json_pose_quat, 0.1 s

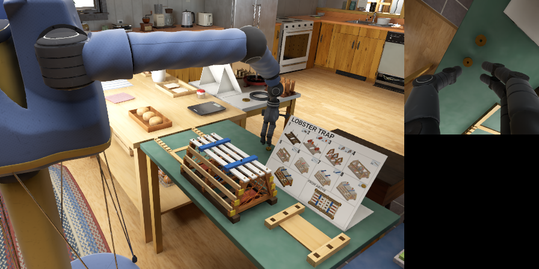R 953 20 849, -3 -2 -100, -75 -66 3, 40, tips 0 -32 177, 15 31 178, -15 30 178. Camera 96 -1127 1575, 35 82 -45, 92 -39 1
{"arm": {"position": [0.953, 0.020, 0.849], "rotation": [0.014, 0.912, -0.409, -0.011], "gripper": 0.040, "thumb": [0.000, -0.032, 0.177], "index": [0.015, 0.031, 0.178], "middle": [-0.015, 0.030, 0.178]}}

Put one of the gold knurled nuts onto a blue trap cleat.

{"arm": {"position": [0.966, 0.024, 0.838], "rotation": [0.013, 0.912, -0.411, -0.006], "middle": [-0.015, 0.031, 0.178]}}
